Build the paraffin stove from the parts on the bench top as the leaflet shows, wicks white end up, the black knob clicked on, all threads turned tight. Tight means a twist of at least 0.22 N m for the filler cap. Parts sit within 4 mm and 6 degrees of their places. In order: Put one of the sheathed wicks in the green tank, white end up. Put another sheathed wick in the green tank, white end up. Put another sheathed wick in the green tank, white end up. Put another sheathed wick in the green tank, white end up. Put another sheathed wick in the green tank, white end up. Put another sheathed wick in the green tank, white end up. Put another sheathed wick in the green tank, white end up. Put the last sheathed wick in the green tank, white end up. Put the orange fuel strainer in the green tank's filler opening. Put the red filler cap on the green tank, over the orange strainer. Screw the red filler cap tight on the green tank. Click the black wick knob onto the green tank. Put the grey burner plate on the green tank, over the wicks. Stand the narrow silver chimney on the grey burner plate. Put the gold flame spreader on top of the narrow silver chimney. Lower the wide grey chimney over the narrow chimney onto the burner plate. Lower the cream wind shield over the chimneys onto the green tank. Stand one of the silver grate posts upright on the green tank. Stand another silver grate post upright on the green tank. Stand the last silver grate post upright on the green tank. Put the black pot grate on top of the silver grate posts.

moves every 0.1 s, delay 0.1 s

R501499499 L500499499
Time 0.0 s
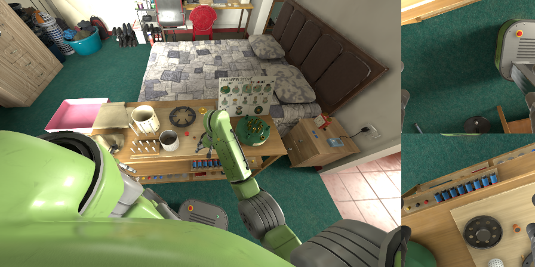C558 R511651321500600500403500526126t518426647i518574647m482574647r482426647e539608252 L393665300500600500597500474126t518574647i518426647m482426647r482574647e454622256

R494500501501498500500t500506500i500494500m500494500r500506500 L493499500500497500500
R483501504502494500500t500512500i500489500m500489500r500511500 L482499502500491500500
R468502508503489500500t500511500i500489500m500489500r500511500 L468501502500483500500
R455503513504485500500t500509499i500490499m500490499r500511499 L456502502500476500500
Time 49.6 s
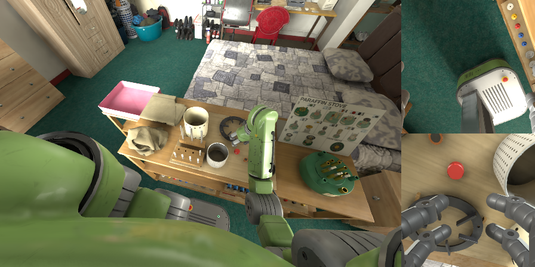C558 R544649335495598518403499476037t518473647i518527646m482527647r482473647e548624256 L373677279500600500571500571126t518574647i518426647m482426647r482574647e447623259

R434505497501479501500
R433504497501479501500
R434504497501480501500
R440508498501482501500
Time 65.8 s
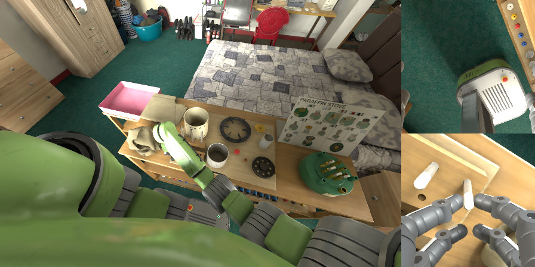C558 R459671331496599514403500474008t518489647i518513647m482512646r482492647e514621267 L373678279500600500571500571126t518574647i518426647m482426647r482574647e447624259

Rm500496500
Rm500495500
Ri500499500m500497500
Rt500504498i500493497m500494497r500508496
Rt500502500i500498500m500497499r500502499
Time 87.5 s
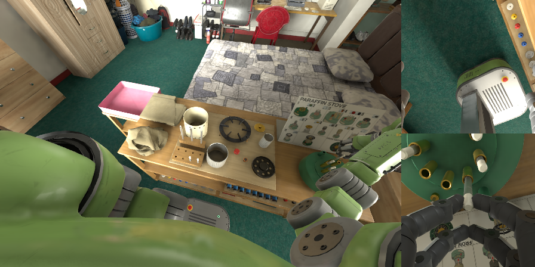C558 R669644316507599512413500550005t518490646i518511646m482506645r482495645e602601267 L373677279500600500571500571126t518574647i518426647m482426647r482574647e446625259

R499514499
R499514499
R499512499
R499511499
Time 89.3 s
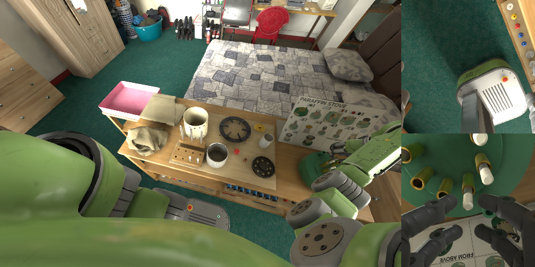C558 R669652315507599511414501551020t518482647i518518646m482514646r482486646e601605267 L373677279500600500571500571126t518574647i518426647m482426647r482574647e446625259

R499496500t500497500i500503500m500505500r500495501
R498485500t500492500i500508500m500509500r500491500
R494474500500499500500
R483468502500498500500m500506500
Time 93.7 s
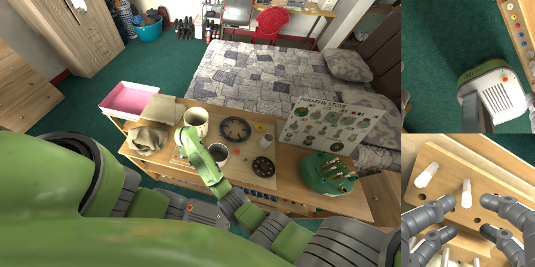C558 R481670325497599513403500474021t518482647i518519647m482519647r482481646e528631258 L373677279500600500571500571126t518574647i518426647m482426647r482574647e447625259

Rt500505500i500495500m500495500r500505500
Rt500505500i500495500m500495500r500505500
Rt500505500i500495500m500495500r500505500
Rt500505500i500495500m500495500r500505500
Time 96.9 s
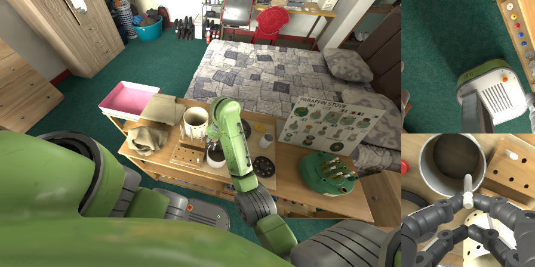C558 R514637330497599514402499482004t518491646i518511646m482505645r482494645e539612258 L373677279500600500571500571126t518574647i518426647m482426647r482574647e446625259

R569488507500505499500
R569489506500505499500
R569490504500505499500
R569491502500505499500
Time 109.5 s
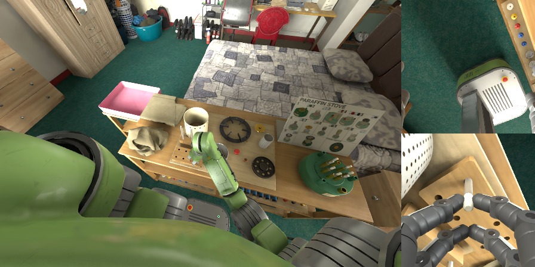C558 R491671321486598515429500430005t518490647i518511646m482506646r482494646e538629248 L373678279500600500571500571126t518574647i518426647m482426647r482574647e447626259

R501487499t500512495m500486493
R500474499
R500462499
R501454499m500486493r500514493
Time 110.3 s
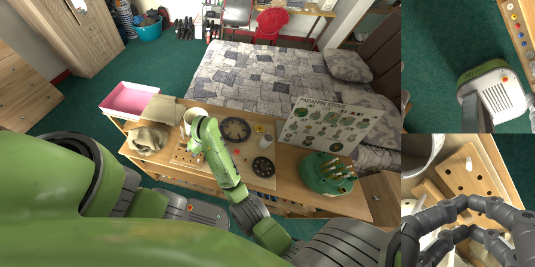C558 R491646321485598515429500430000t518495645i518506644m482506645r482495645e535620252 L373678279500600500571500571126t518574647i518426647m482426647r482574647e447626259

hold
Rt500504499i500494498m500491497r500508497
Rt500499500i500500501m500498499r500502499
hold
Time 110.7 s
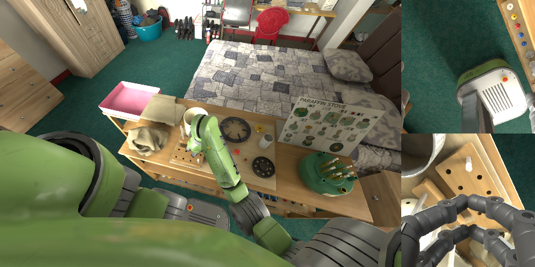C558 R491646321486598515429500430000t518494645i518507645m482506646r482494646e535619253 L373678279500600500571500571126t518574647i518426647m482426647r482574647e447626259

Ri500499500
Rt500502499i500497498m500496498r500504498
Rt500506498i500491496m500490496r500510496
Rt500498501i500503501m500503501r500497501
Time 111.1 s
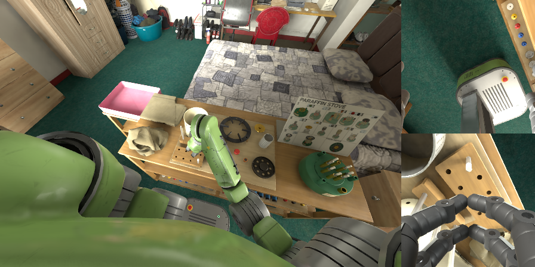C558 R491646321486598515429500430000t518493645i518507645m482506646r482494646e535619253 L373678279500600500571500571126t518574647i518426647m482426647r482574647e447626259

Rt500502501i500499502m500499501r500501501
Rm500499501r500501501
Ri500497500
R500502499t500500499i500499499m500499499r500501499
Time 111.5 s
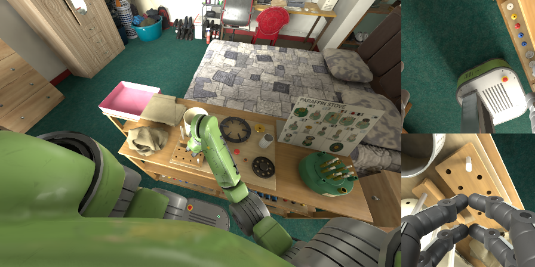C558 R491646321486598515429500430000t518494647i518508647m482507647r482493647e535619253 L373678279500600500571500571126t518574647i518426647m482426647r482574647e447626259

R500510499t500494499i500504499m500505499r500495499
R500519499t500486500i500514500m500514500r500486500
R500527499t500481500i500519500m500519500r500481500
R500530499
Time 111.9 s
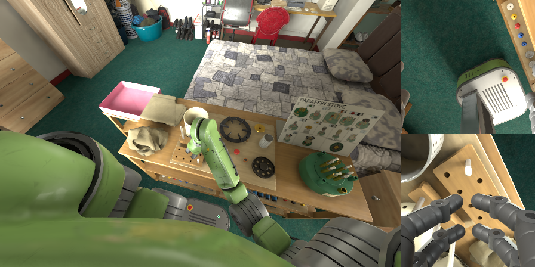C558 R491651321486598515429500430014t518484647i518515647m482515647r482485647e536622252 L373678279500600500571500571126t518574647i518426647m482426647r482574647e447626259

R500525499t500492500r500491500
R501517499
R501508499
hold
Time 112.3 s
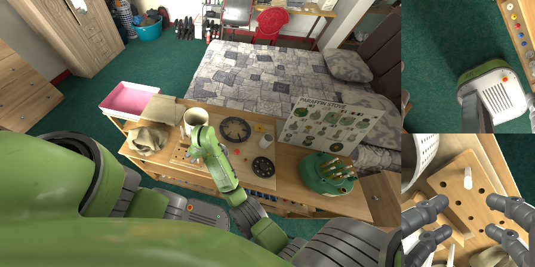C558 R491661321486598515429500430037t518473647i518526647m482526647r482474647e537627250 L373678279500600500571500571126t518574647i518426647m482426647r482574647e447626259

hold
R501501499t500501500m500499500r500501500
R500510498500499501500t500505500i500495500m500495500r500505500
R500519498
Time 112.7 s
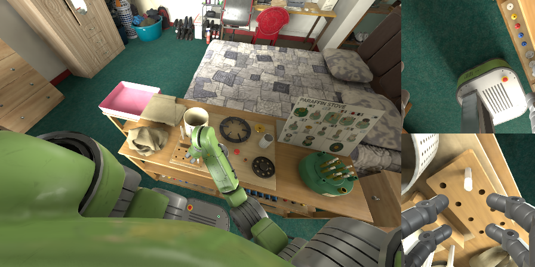C558 R491662321485598515429500430037t518474647i518527647m482526647r482474647e537627250 L373678279500600500571500571126t518574647i518426647m482426647r482574647e447626259

R500522499t500505500i500495500m500495500r500505500
R501518500t500505500i500495500m500495500r500505500
R501511499t500505500i500495500m500495500r500505500
Rt500505500i500495500m500495500r500505500
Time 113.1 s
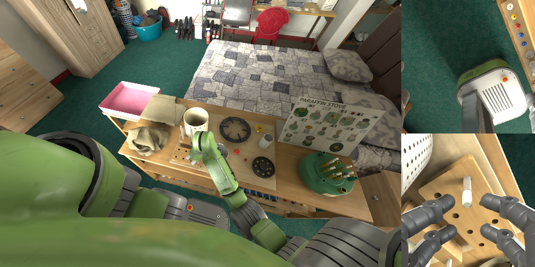C558 R490670321485598514429500429024t518481647i518520647m482520647r482480647e538630248 L373678279500600500571500571126t518574647i518426647m482426647r482574647e447626259

Rt500505500i500495500m500495500r500505500
Rt500505500i500495500m500495500r500505500
Rt500505500i500495500m500495500r500505500
Rt500505500i500495500m500495500r500505500
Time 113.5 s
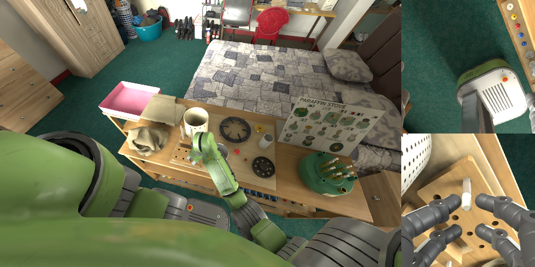C558 R490671321485598515429500429012t518487647i518515647m482514647r482486647e538630248 L373678279500600500571500571126t518574647i518426647m482426647r482574647e447626259

Rt500505500i500495500m500495500r500505500
Rt500500499i500499500m500495500r500505500
Rt500499500m500495500r500505500
Ri500500499m500495500r500505500
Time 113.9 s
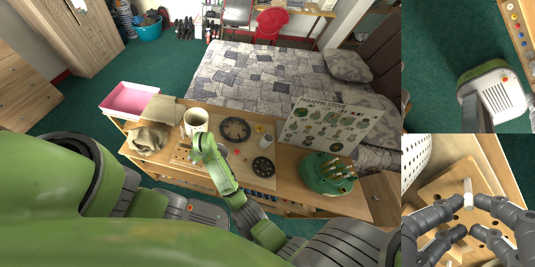C558 R490671321485598515429500429007t518489647i518513647m482509647r482491647e538630248 L373678279500600500571500571126t518574647i518426647m482426647r482574647e447626259

Rt500507498i500492497m500495497r500505497
Rt500511496i500486494m500489494r500511494
Rt500513494i500481492m500485491r500515491
hold
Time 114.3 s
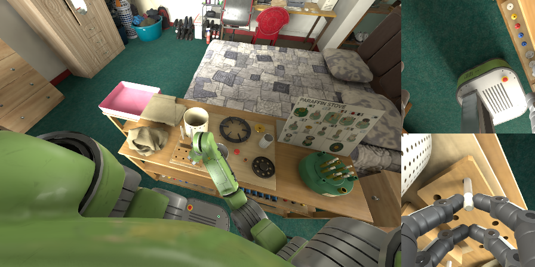C558 R490671321485598515429500429005t518490647i518512646m482506646r482494646e538630248 L373678279500600500571500571126t518574647i518426647m482426647r482574647e447626259

R501497499m500486493r500514493
R501487499
R501475499
R500462500
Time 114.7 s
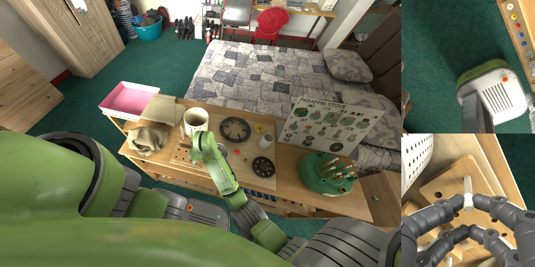C558 R490667321485598515429500429005t518491646i518511646m482505645r482495645e538630248 L373678279500600500571500571126t518574647i518426647m482426647r482574647e447626259

R500453499
R501449499
R504450500
R511452503
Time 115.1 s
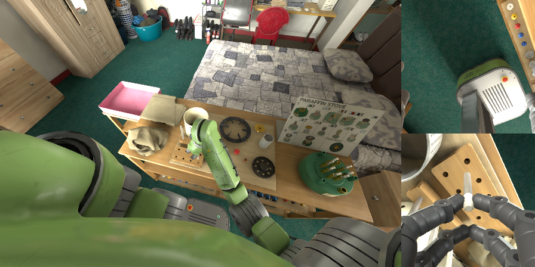C558 R491648321484598515429500429005t518491646i518511646m482505645r482495645e536623252 L373678279500600500571500571126t518574647i518426647m482426647r482574647e447626259

R521456506500501499500
R538467511499504499500
R553478516499508500500
R563490517500509500500e519482497 Le500501500
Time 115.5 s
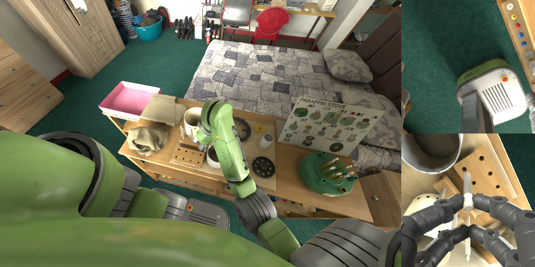C558 R503632325485598515427500432005t518491646i518511646m482505645r482495645e537612255 L373678279500600500571500571126t518574647i518426647m482426647r482574647e447626259

R567498516500507499500
R568501511500506499500
R569501506500506499500
R569501501500506499500
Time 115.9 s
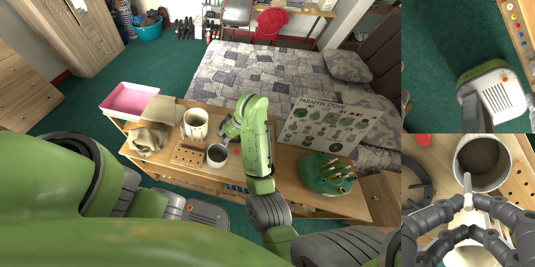C558 R527631331487598516420499439004t518491646i518511646m482505645r482495645e545608254 L373679279500600500571500571126t518574647i518426647m482426647r482574647e446627259

R570501498500505499500
R570501496500504499500e516501501
R570500495500504499500e517500504
R570500494500504499500e518495503 Le500501500
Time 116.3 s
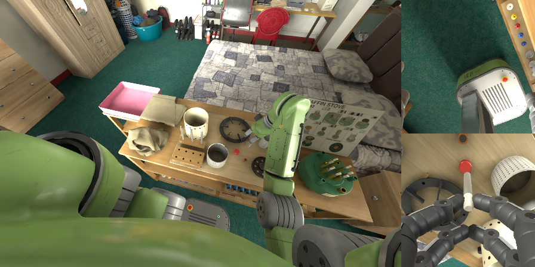C558 R560631331488598517416499446004t518491646i518511646m482505645r482495645e552606253 L373678280500600500570500571126t518574647i518426647m482426647r482574647e446627259

R570500492500504499500e519491503 Le500501500
R569501491500504499500
R570500490500504499500
R570499490500504499500
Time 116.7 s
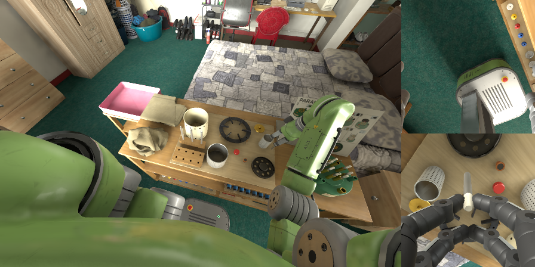C558 R589632327488598518413499451004t518491646i518511646m482505645r482495645e560604255 L373678279500600500570500571126t518574647i518426647m482426647r482574647e446628259

R569499490500504498500
R569498490500504498500
R569497490501505499500
R570495489501505499500
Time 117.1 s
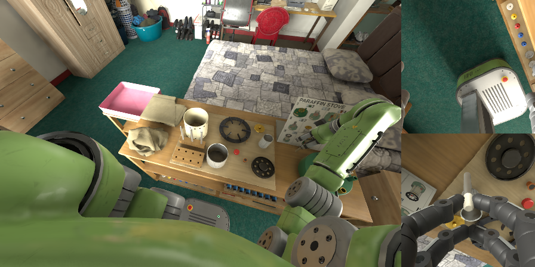C558 R618631323490598518410499456004t518491646i518511646m482505645r482495645e573599260 L373678279500600500571500571126t518574647i518426647m482426647r482574647e446628259

R569494488500506498500e540482508 Le500501500
R568492488500507498500
R567490488501507499500
R566489488501508499500
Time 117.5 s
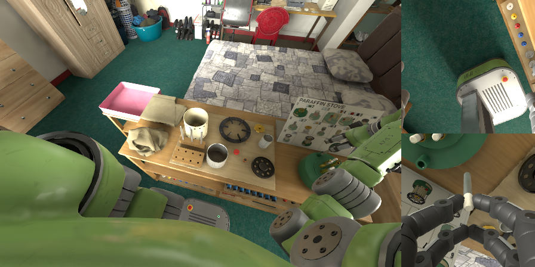C558 R647629319491598519407498464004t518491646i518511646m482505645r482495645e591592264 L373678279500600500571500571126t518574647i518426647m482426647r482574647e446628259

R562493488501508498500
R547508491501506498500
R530523494500504498500
R515527497500503498500
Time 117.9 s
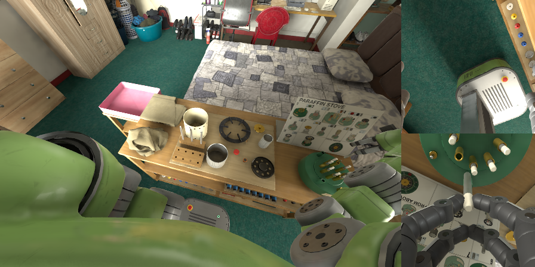C558 R669628315492598520404498472004t518490646i518511646m482505645r482495645e608584265 L373678279500600500571500571126t518574647i518426647m482426647r482574647e445628259

R505521499
R499512500
hold
hold
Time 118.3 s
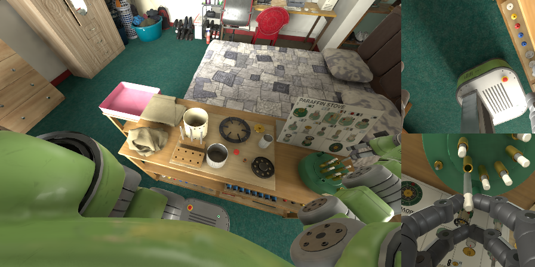C558 R673638314494598520403499474004t518491646i518511646m482505645r482495645e610587265 L373678279500600500571500571126t518574647i518426647m482426647r482574647e445628259

hold
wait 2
R498499499
hold
hold
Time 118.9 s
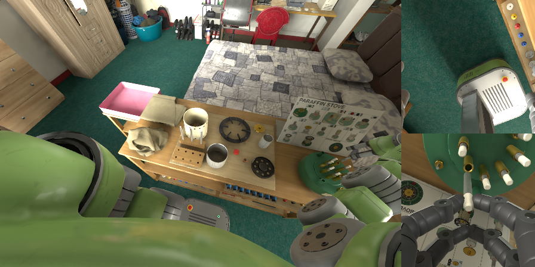C558 R673638314494598520403500474004t518491646i518511646m482505645r482495645e609588265 L373678279500600500571500571126t518574647i518426647m482426647r482574647e445628259

hold
R498505498 Le499506500
R498510497
R499512498
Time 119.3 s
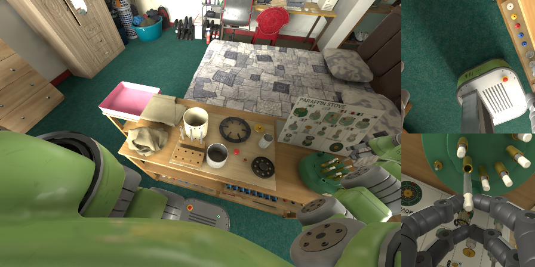C558 R673638314494598520403500474004t518491646i518511646m482505645r482495645e609588265 L373678279500600500571500571126t518574647i518426647m482426647r482574647e445628259

R500509499500500500500
R499510499
R499508499
hold
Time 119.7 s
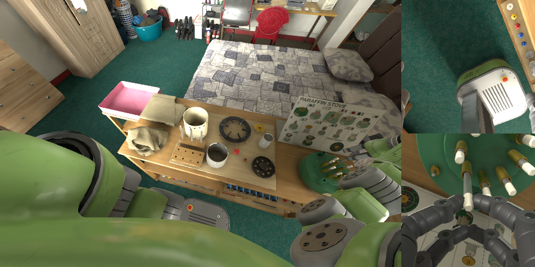C558 R673642314494598520403499474004t518491646i518511646m482505645r482495645e609590265 L373677279500600500571500571126t518574647i518426647m482426647r482574647e445628259

hold
hold
hold
R499505499
R499512499
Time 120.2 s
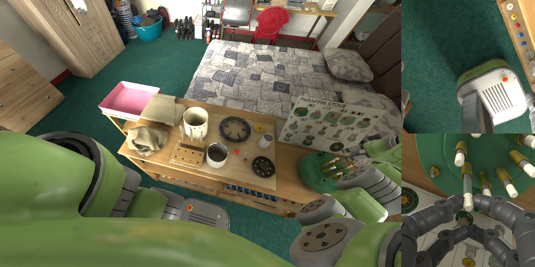C558 R673643314494598520403499474004t518491646i518511646m482505645r482495645e609591265 L373677279500600500571500571126t518574647i518426647m482426647r482574647e445628259

R499515499
R499514499
R499512499
R499510499
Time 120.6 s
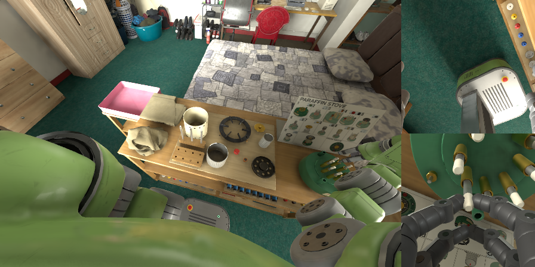C558 R673649313494598520403499474004t518491646i518511646m482505645r482495645e609593264 L373677279500600500571500571126t518574647i518426647m482426647r482574647e445628259

R499505499
hold
hold
Rt500506498i500491496m500493497r500507497
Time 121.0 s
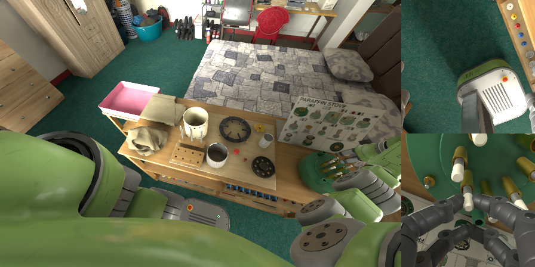C558 R673652313494598520403499474004t518490646i518511646m482505645r482495645e608595264 L373677279500600500571500571126t518574647i518426647m482426647r482574647e445628259

Rt500501500i500499500m500499500r500501500
R499498500t500499500i500501500m500501500r500499500
Rt500499500i500502500m500501500r500499500
Rt500498499m500502499r500498499
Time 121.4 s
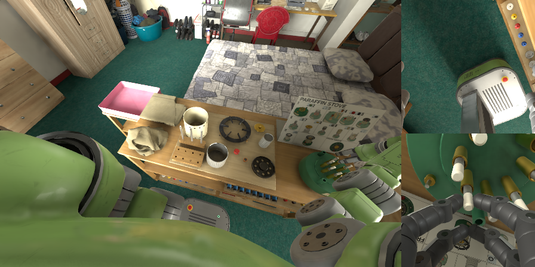C558 R673652314494598520403499474007t518489647i518512647m482507646r482493646e609594264 L373677279500600500571500571126t518574647i518426647m482426647r482574647e445628259

R499499499t500498499i500502499m500502499r500498499
Rt500492499i500507499m500510500r500490500
Rt500494500i500506500m500510501r500490501
hold
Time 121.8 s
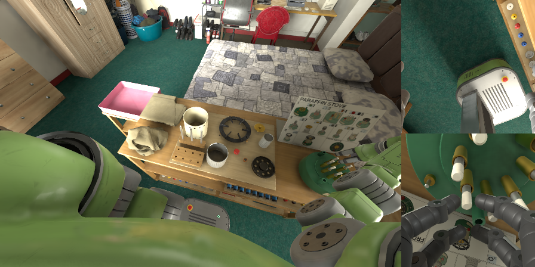C558 R673652314494598520403499474014t518485646i518515646m482510645r482490645e609594264 L373677279500600500571500571126t518574647i518426647m482426647r482574647e445628259

R499498499t500498501m500505501r500495501
R498489499t500493500i500506500m500508500r500492500
R497476500t500488500i500512500m500513500r500487500
R484469504500503500500
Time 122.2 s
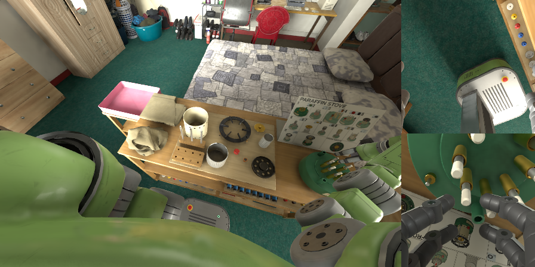C558 R672649313494598520403499474028t518477647i518522646m482521646r482479646e608594264 L373677279500600500571500571126t518574647i518426647m482426647r482574647e445628259

R468470509501507500500
R450483514502512500500
R437496518503514500500
R431507518502515500500
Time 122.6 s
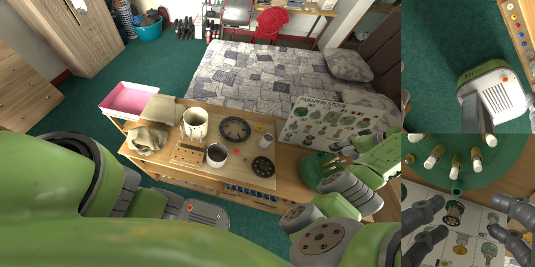C558 R657640318498597523401501487045t518469646i518531646m482530646r482470646e599598264 L373677279500600500571500571126t518574647i518426647m482426647r482574647e445628259

R430512516502514501500
R431516511502512501500
R431520507502511501500
R431523504502512501500
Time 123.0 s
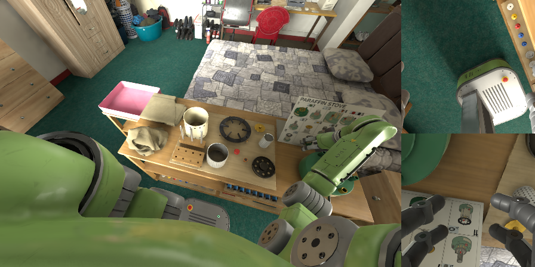C558 R629645324504596526400502507046t518469646i518531646m482531646r482469646e578613259 L373677279500600500571500571126t518574647i518426647m482426647r482574647e446628259

R432525502503513501500
R433527500503514501500
R433528498503514501500
R434528497503514501500
